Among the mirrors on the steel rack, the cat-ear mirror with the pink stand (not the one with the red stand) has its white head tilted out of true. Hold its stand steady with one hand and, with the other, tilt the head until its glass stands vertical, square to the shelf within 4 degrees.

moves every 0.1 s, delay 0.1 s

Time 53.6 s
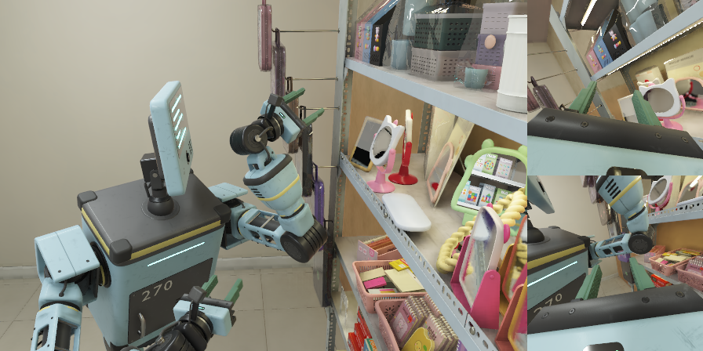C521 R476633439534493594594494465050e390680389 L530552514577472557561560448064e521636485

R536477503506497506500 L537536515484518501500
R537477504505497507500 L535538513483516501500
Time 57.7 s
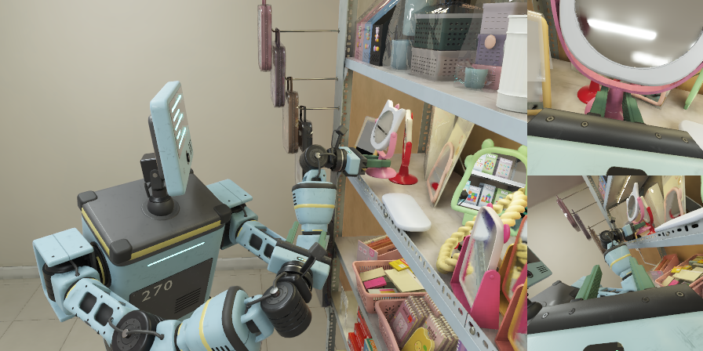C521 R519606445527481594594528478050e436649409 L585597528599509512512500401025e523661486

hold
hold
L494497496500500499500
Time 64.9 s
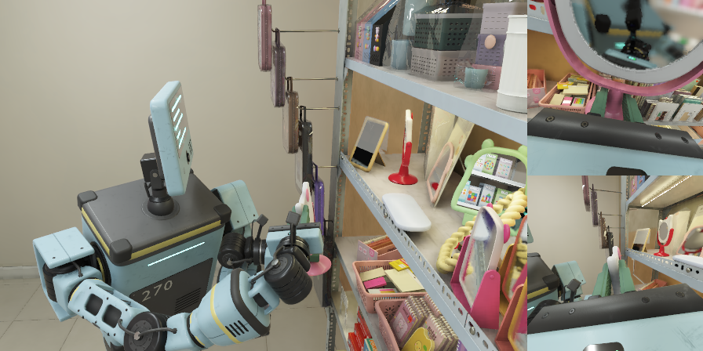C521 R516602462519481596595479478014e439652414 L530639471600500490490502400025e485713496

hold
R501500499499501495536
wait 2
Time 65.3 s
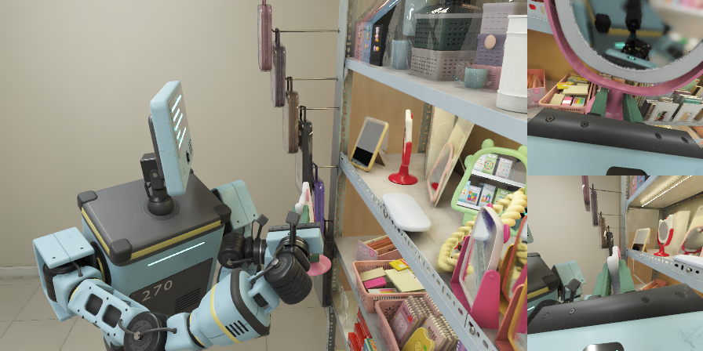C521 R516602462519481596595479477016e439652414 L530639471600500490490502400025e485713496

R500499501
hold
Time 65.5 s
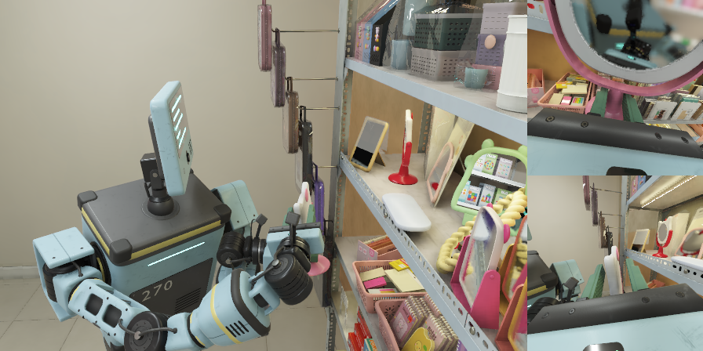C521 R516602462519481596594476477045e439652414 L529639471599500489489502401025e485713496

hold
R499501496
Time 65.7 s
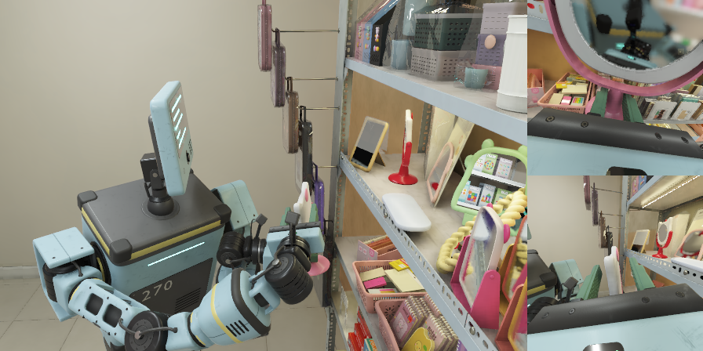C521 R516602462519481596594475477050e440652415 L529639471599500489489502401025e485713496

R498502490
R496504479
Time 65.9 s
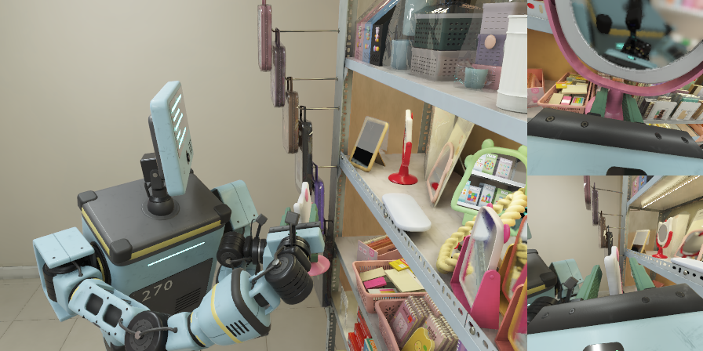C521 R516602462519481596594475477050e439652414 L529639471599500489489502401025e485713496

R493506468
R493507467
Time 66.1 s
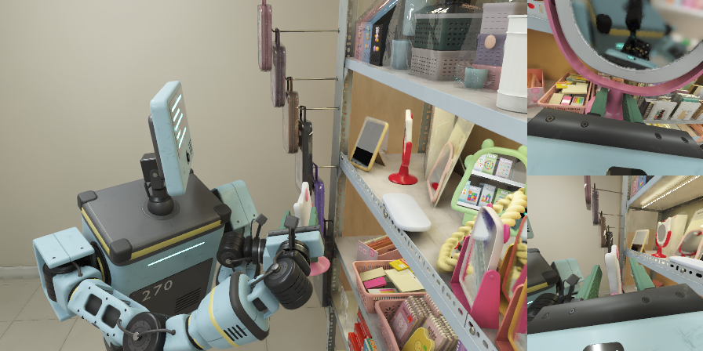C521 R515603456519481596594475477050e438652412 L529639471599500489489502401025e485713496

R495505475
R498502486
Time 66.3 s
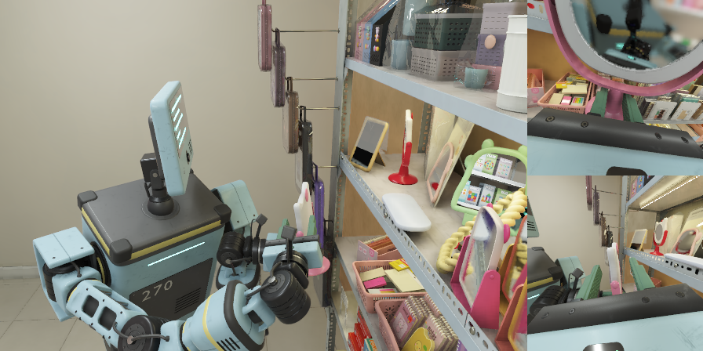C521 R514604450519481596594475477050e437652411 L529639471599500489489502401025e485713496

R499501495
hold
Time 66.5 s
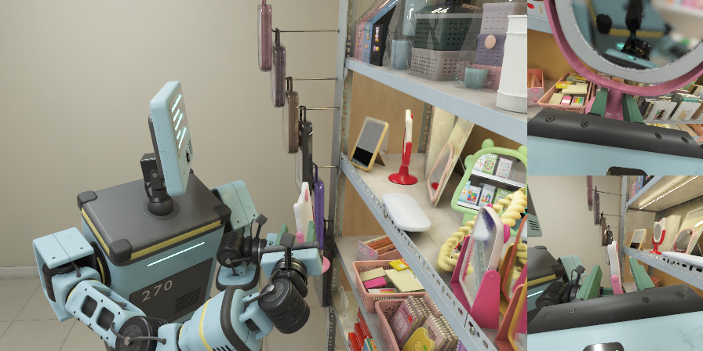C521 R513605447519481596594475477050e436651410 L529639471599500489489502401025e485713496

hold
hold
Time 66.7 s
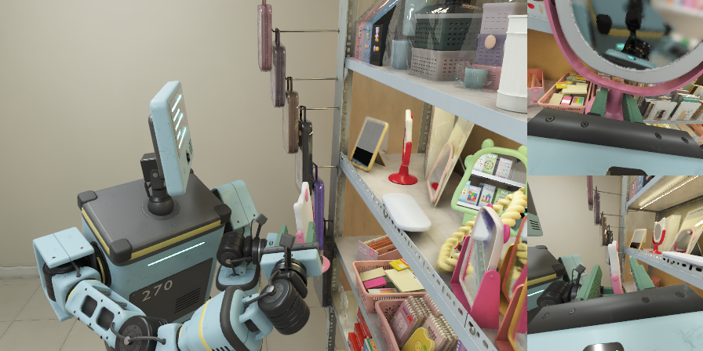C521 R513605447519481596594475477050e436652410 L529639471599500489489502401025e485713496

L505496504500498501500
L511491509500496502500
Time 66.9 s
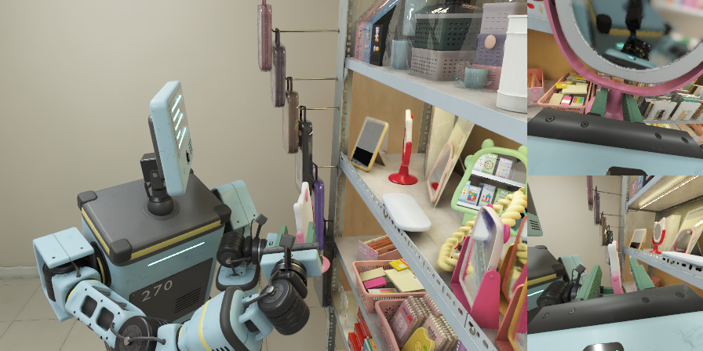C521 R513605447519481596594475477050e436652410 L530639471599501490490502401025e485713495

L518482518500494503500
L523475525500493503500e518475480
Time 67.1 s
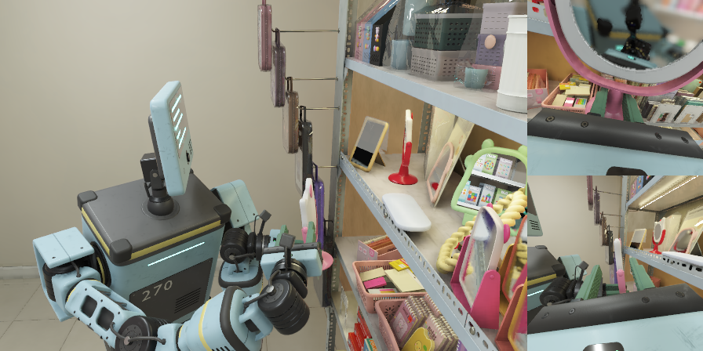C521 R513605447519481596594475477050e436652410 L534635475600503494494502400025e487709492

L524470531500492504500e522467477
L521467534500492504500e523462477
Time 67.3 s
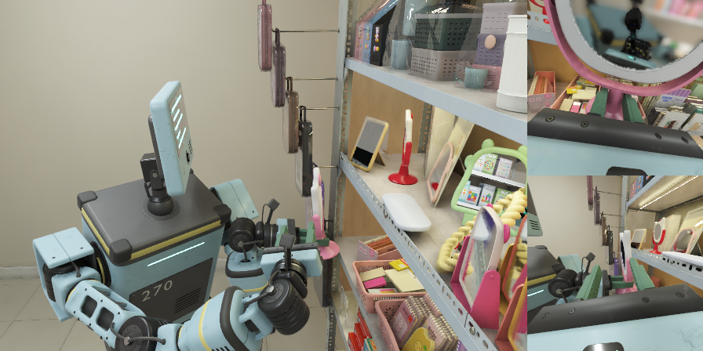C521 R513605447519481596594475477050e436652410 L538631480600505498498501400025e489706490

L517465535500493504500e523458478
L515465535500494503500e524456482
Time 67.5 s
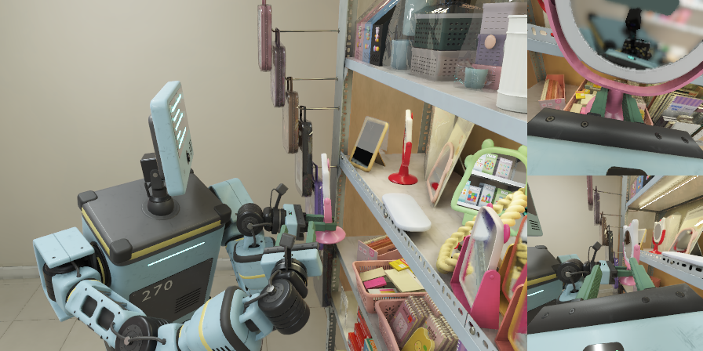C521 R513605447519481596594475477050e436652410 L542623487600509504504501400025e494698484

R500500500 L516465535500495502500e525455486
L517465535500496502500e526454491
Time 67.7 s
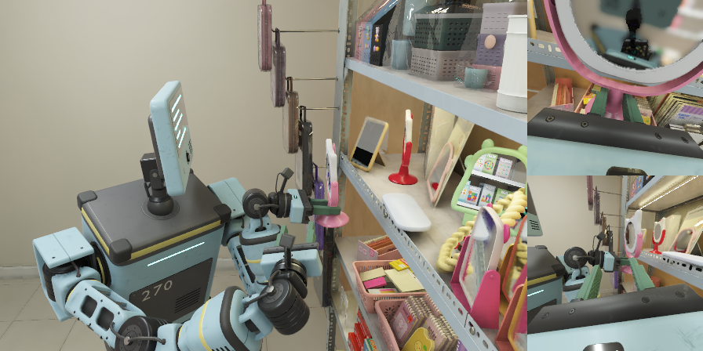C521 R513605447519481596594475477050e436652410 L546616495599511508508502400025e499688480

L521467534500496502500e527456497
L525468532500497501500e525461501
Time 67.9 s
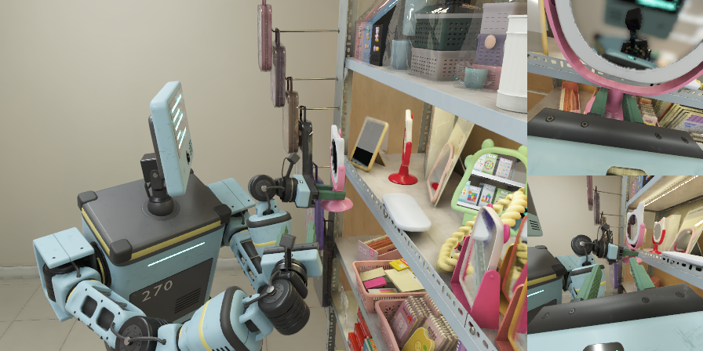C521 R513605447519481596594475477050e436652410 L550608502599513511510502401025e505678478

L532473529500498500500e514467499
L537476527500499500500e513471502
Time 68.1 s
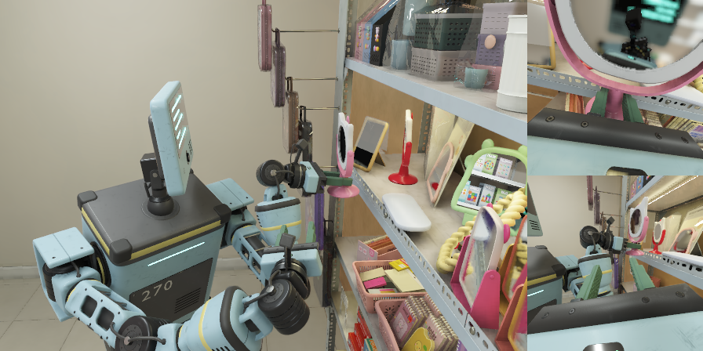C521 R513605447519481596594475477050e436652410 L556602509598514513512502401025e510669478

L539481525
L541486526500499500500
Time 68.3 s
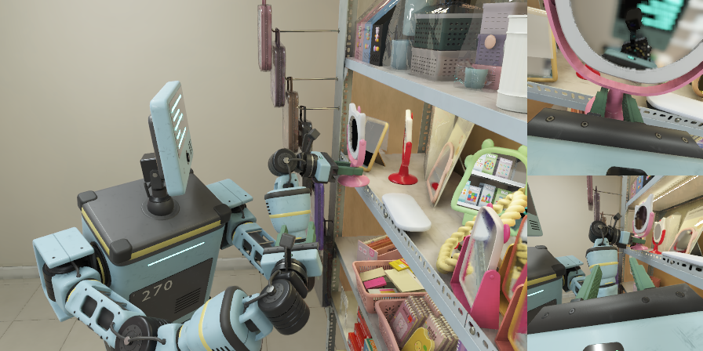C521 R513605447519481596594475477050e436652410 L564597515598515513513502401025e513662478

L542494525500500501500
L540501523
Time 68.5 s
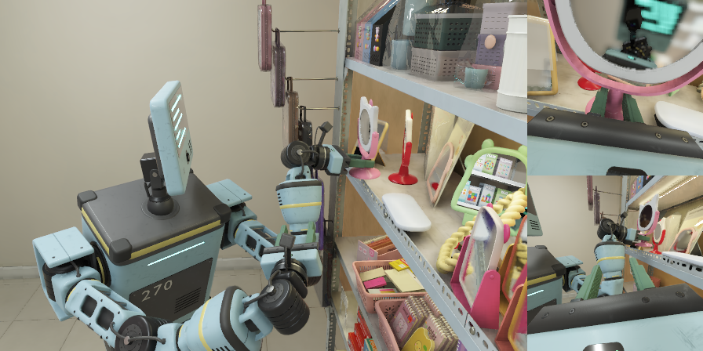C521 R513605447519481596594475477050e436651410 L573595521598516513513502401025e518658481

L530510518
L520518512501500500500
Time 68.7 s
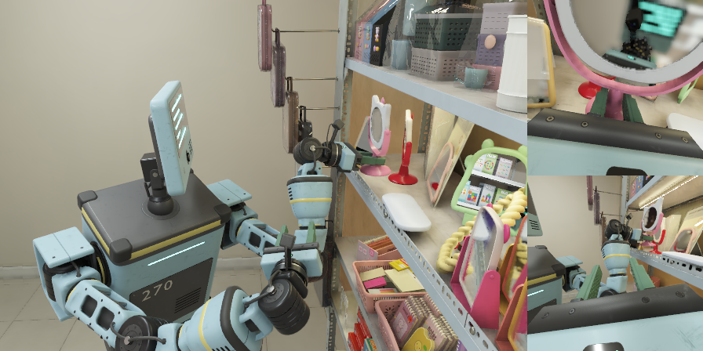C521 R513605447519481596594475477050e436651410 L582596526598516513513502401025e522656485

L510522505
L503522501
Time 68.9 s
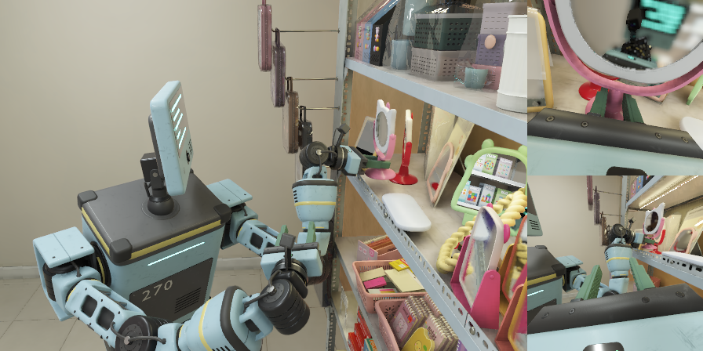C521 R513605447519481596594475477050e436651410 L585600528598516513513502401025e524659486

L500518499
L499515500
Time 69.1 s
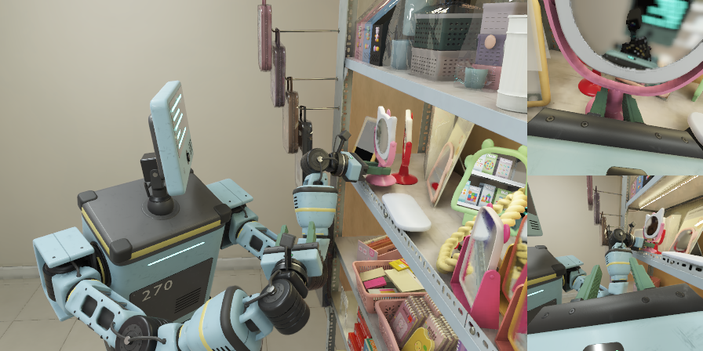C521 R513605447519481596594475477050e436651410 L585605528598516513512503401025e523664487

L499511500
L500508500
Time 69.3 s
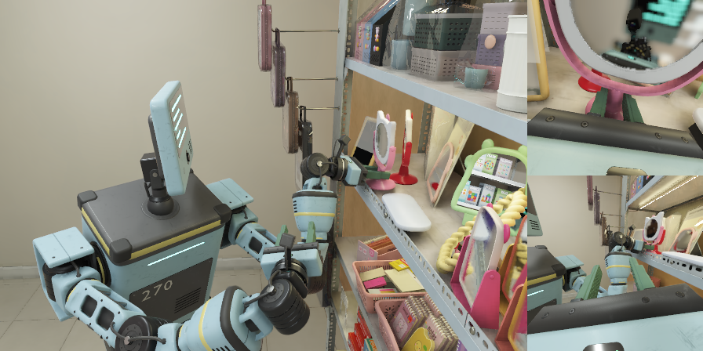C521 R513605447519481596594475477050e436651410 L585608528598516513513502401025e522667487

L500504500
hold
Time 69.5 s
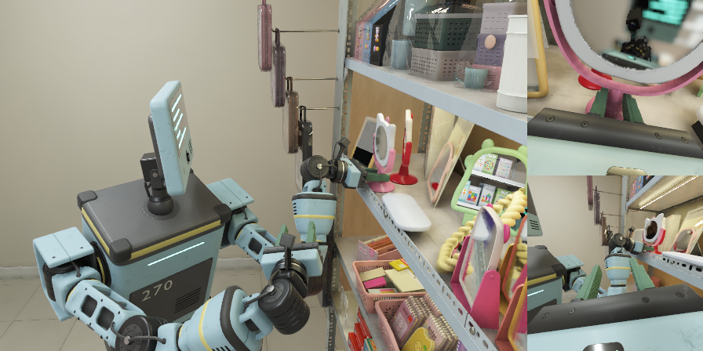C521 R513605447519481596594475477050e436651410 L585609528598516513513502401025e521669487

hold
hold
L500501499500500500539
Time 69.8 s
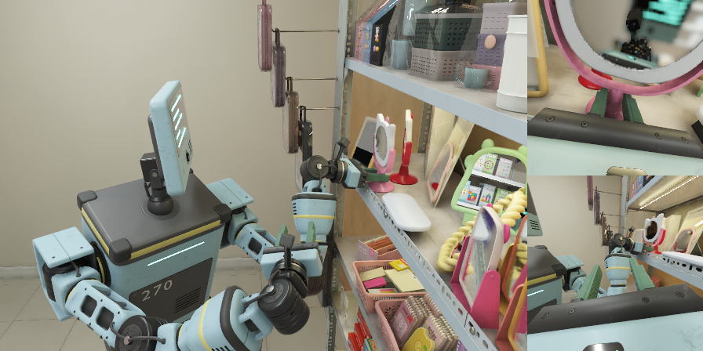C521 R513605447519481596594475477050e436651410 L585609528598516513513502401025e521669487

hold
L500500500
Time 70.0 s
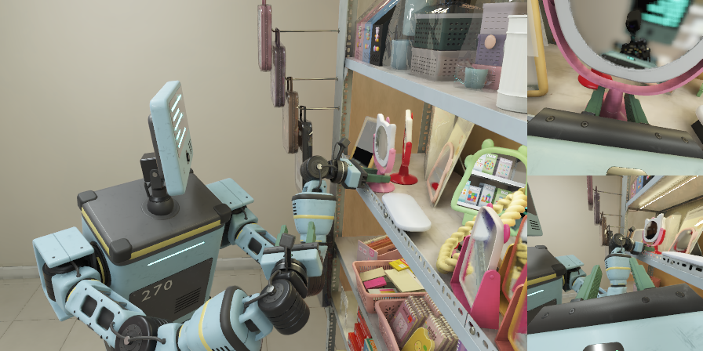C521 R513605447519481596594475477050e436651410 L585609528598517513513502401042e521669487

hold
hold
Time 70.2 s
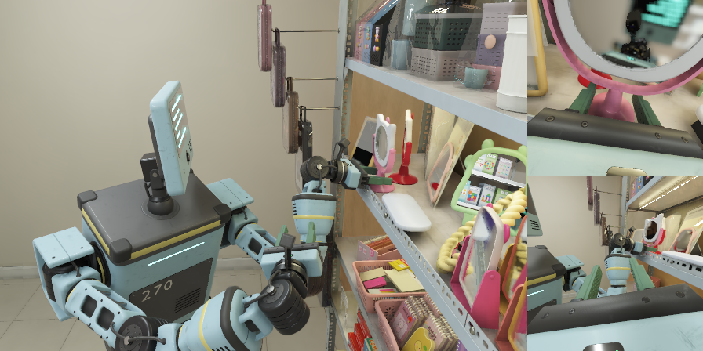C521 R513605447519481596594475477050e436651410 L585609528598516513513502401064e521669487

hold
L497499499
L491498499500501499500
